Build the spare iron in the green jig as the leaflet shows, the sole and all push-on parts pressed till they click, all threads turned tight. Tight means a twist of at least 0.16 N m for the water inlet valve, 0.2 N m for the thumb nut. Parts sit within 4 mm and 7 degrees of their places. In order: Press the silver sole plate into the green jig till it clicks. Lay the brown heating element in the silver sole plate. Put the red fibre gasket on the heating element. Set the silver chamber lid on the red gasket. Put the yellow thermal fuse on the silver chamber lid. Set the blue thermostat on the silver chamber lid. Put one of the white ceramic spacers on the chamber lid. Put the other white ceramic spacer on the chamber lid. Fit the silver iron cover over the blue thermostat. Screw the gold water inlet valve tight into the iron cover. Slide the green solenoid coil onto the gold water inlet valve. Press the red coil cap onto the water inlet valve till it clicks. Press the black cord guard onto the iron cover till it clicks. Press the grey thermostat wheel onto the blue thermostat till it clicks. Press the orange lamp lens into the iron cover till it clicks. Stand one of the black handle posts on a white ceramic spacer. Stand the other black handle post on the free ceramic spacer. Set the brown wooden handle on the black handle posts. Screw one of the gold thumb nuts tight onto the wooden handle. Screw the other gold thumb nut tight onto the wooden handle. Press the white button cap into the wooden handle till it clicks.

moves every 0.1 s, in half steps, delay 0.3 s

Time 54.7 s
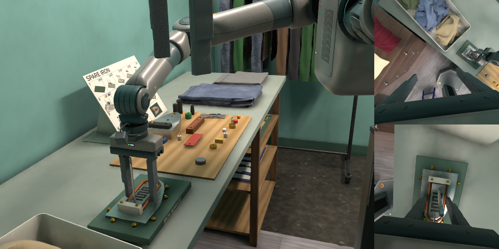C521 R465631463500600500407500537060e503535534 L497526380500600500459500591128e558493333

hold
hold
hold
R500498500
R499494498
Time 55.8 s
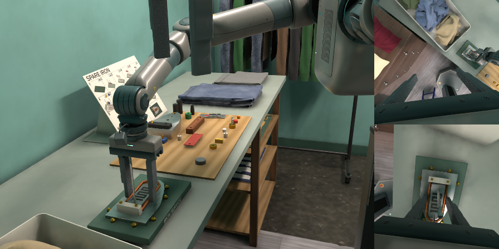C521 R464631462500600500407500537060e504535534 L497526380500600500459500591128e558493333

R502498507
R498498506
R497498503
R496498501
R501500498
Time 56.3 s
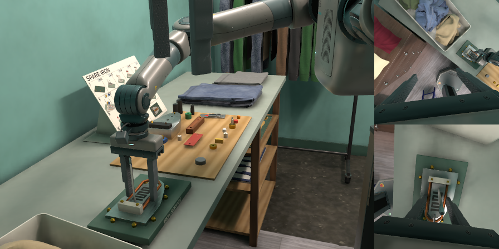C521 R465631463500600500407500537060e503535535 L497526381500600500459500591128e558493333

R502502499
R504502499
hold
hold
R506498502
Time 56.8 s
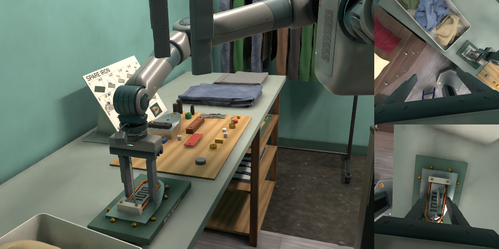C521 R464631463500600500407500537060e504536535 L497526380500600500459500591128e558493333

R508496500
R508494502
R505496504
R503496505
R501496504
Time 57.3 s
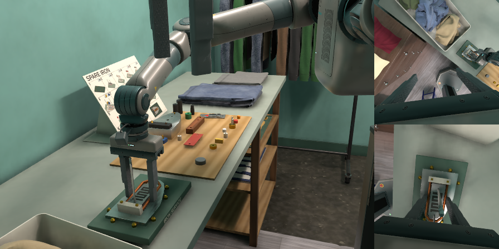C521 R465631463500600500407500537060e503535534 L497526380500600500459500591128e558493333

R499496502
R498496501
R499496498
hold
R503496497
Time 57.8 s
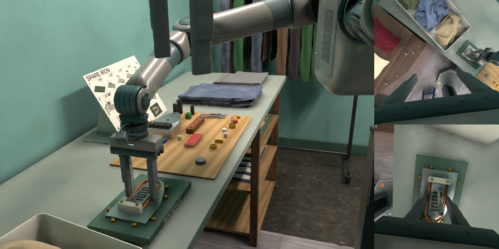C521 R464631463500600500407500537060e503535535 L497526381500600500459500591128e558493333

R506498500
R506500502
R505504504
R503504505
hold
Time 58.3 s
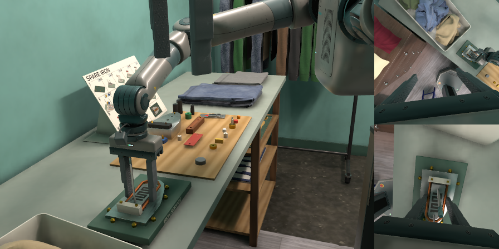C521 R465631463500600500407500537060e504535534 L497526380500600500459500591128e558493333

hold
R502498507
R502494509
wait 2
R503498503
R503500503
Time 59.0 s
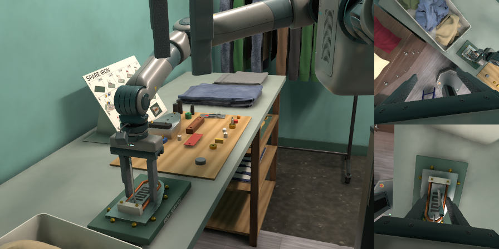C521 R465631464500600500407500537060e503535535 L497526380500600500459500591128e558493333

R503504503
R501506502
R501508502
R501510502
R501508502
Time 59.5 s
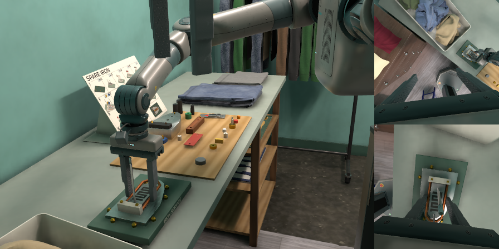C521 R465631464500600499407500537060e503536535 L497526380500600500459500591128e558493333

R501506502
hold
hold
hold
R501496502
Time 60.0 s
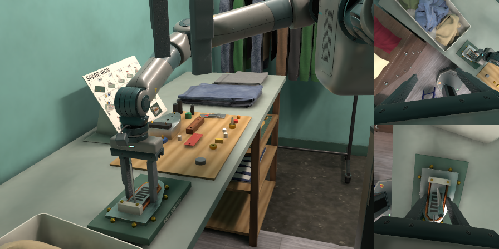C521 R464632464500600499407500537060e504537535 L497526381500600500459500591128e558493333

R503492503
R504492501
R504492499
hold
hold
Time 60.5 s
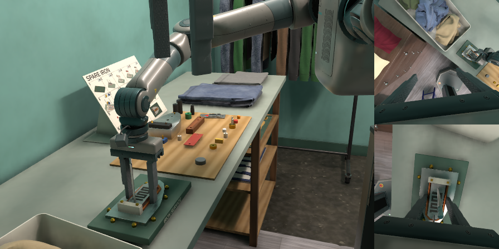C521 R464632464500600500407500537060e504536535 L497526380500600500459500591128e558493333

R502496501
hold
hold
R502498501500500500512
hold
hold
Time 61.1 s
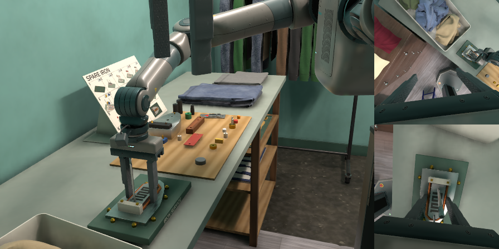C521 R465632463500600500407500537060e504536534 L497526380500600500459500591128e558493333

hold
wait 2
R503480503
R503458503e495470503
R501426502
R503402503
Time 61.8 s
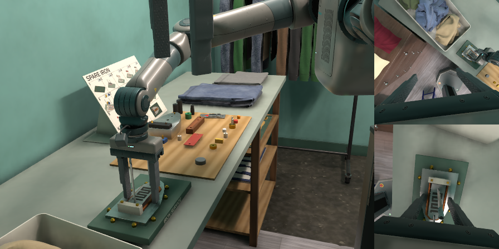C521 R465631463500600500407500537072e504536534 L497526380500600500459500591128e558493333

R503374503
R504356501500500500484
R503356503
R505370505
R508402517
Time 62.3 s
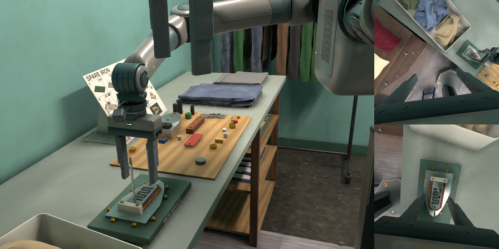C521 R465611463500600500407500537057e501522538 L497526381500600500459500591128e558493333

R512430530
R520462557
R529484585
R539500614
R546510635
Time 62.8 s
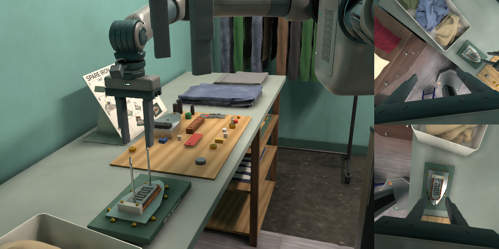C521 R466592466499600500407499537056e501511542 L497526380500600500459500591128e558493333

R551520649501498498500
R554532653e524504641
R554548652
R553560649
R551566647
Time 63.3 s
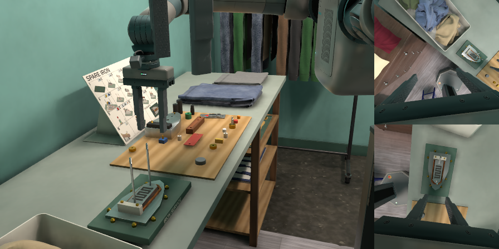C521 R475594494499600500407499536056e503508573 L497526381500600500459500591128e558493333

R551568647
R551568647500498500500
R551570647e565532619
R551570647
R550570644
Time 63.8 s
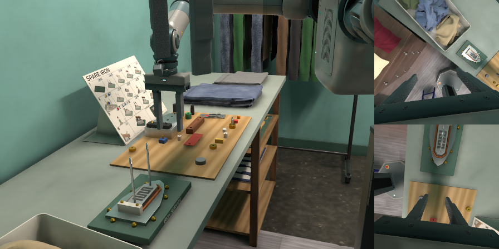C521 R484606521500600500407500536056e511512595 L497526381500600500459500591128e558493333

R549568642
R546564635
R542556619e575522576
R535546599e560514556
R526532571
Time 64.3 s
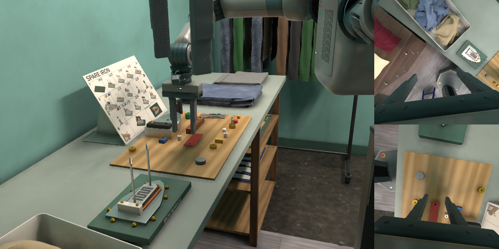C521 R495622554500600499406500535056e530521624 L497526381500600500459500591128e558493333

R518522546
R510510525
R505504512
hold
hold
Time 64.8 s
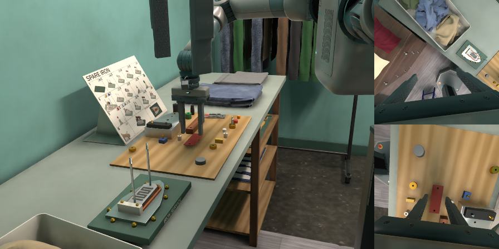C521 R500629568500600500406500535056e540523633 L497526381500600500459500591128e558493333

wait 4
R500498500
hold
hold
R502510501
R502522501
R504532501
R502534501
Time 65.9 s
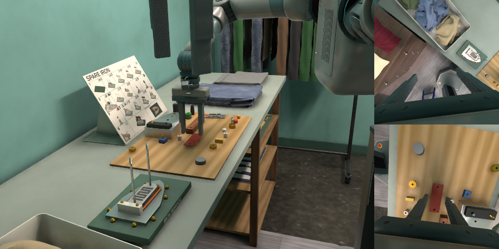C521 R500630569500600500406500535056e540523633 L497526381500600500459500591128e558493333

R504530501
R502522501
hold
hold
hold
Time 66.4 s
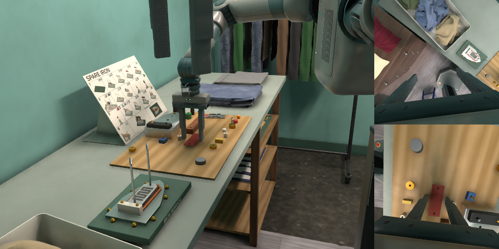C521 R500636569500600500406500535056e539527632 L497526381500600500459500591128e558493333

R502500501500500500480
hold
hold
R501498502500500500495
hold
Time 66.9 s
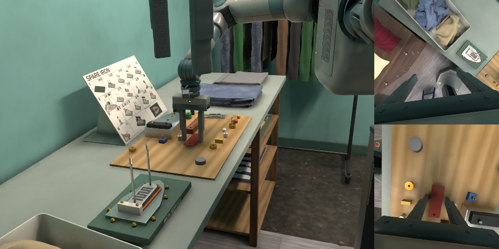C521 R500637568500600500406500535039e539528632 L497526381500600500459500591128e558493333

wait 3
R502486501
R502470499
R500448494
R496436482
R487432457e471464478
R480438430e449466457
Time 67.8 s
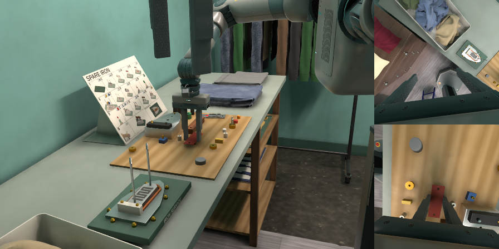C521 R500634568500600500406500535039e540526632 L497526381500600500459500591128e558493333

R468438398e426470430
R461438375e414472412
R457432362
R456432355
R454430355
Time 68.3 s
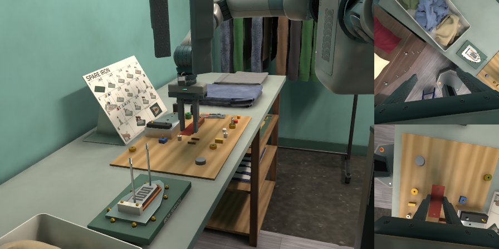C521 R496621556500600500406500535039e530519623 L497526381500600500459500591128e558493333

R455430353
R454430355e431470371
R454430355e439468367
R454432355e446470363
R455436353498502501500e455472361
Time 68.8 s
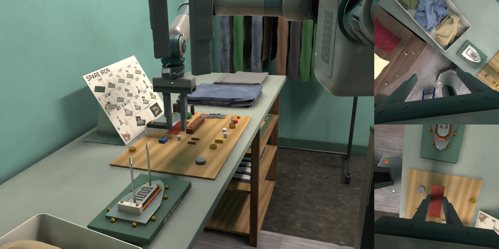C521 R487609529500600500406500535039e515514604 L497526380500600500459500591128e558493333

R454450351
R452464348
R452482348
R455490353
R460496371499500502500
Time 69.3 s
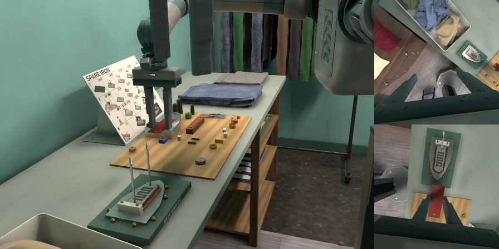C521 R476595498500600500407500536039e504508576 L497526380500600500459500591128e558493333

R467498394
R477498425
R484498452
R492498475
hold
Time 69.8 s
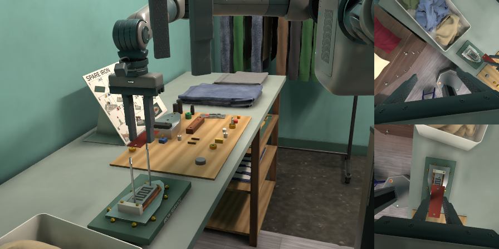C521 R466593467501600500407501536039e501511542 L497526380500600500459500591128e558493333

hold
hold
hold
hold
hold
